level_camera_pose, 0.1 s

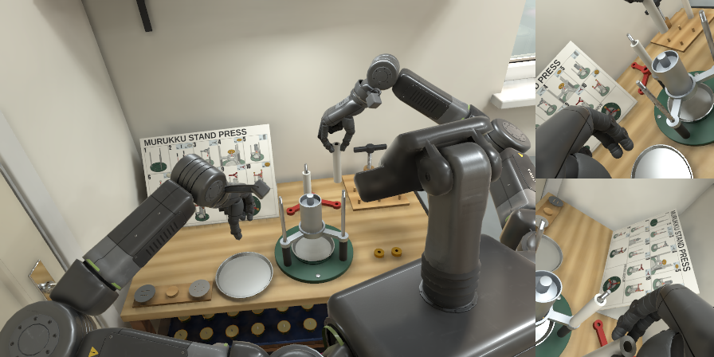R 128 511 840, 0 100 0, -97 0 24, 12, tips 14 34 124, 23 60 124, 5 63 125, -10 43 56, -22 42 51. L -117 537 596, -1 100 0, -24 0 -97, 44, tips 15 -17 124, 23 -76 125, 6 -76 125, -10 -40 66, -22 -39 59. Base. Camera 794, -6 58 82, 99 11 0
R532628460500600500403500524012t500500500i500500500m500500500r500500500l500500500 L471634399499600500476500403044t500500500i500500500m500500500r500500500l500500500 B500500500

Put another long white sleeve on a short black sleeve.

R523620452500600500403500524000t501519493i498491497m500489496l501499501
